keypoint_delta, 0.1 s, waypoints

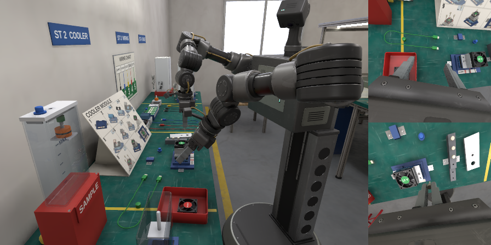R 1 357 942, 0 100 1, 4 -1 100, 10. L -3 356 658, -59 79 18, 29 0 96, 76. Base. Camera 506, 0 35 94, 100 1 0

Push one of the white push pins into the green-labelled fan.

R508498410499499507498500487 L500500501499500500501500499 B499500500
